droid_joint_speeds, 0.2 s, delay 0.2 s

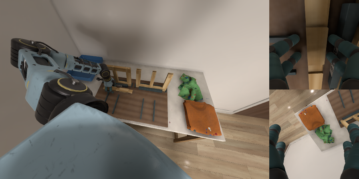R joints 163 16 -137 67 -25 109 122, 412 -158 616, 0 0 -100, 0 100 0, 112, tips 19 -66 131, 19 66 131, -19 66 131, -19 -66 131. L joints 41 95 -84 108 75 -45 -130, 308 479 30, 5 3 -100, 86 50 6, 49, tips 19 32 131, 19 -33 131, -19 -33 131, -19 32 131. Torso joints 772. Base. Head 41 56. Camera 105 47 660, 42 36 -83, 65 -76 0

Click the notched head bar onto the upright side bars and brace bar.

[0.01, 0.01, 0.00, 0.02, 0.00, 0.00, 0.00, 0.00, 0.000, 0.000, 0.000, 0.000, 0.000, 0.000, 0.000, 0.000, 0.000, 0.000, 0.000, 0.000, -0.01, -0.01, -0.01, -0.01, -0.01, 0.01, 0.01, 0.78, 0.000, -0.034, -0.001, 0.000, 0.031, 0.000, 0.000, 0.028, 0.000, 0.000, -0.036, -0.002, 0.000, 0.000, 0.000, 0.00, 0.00, 0.00]
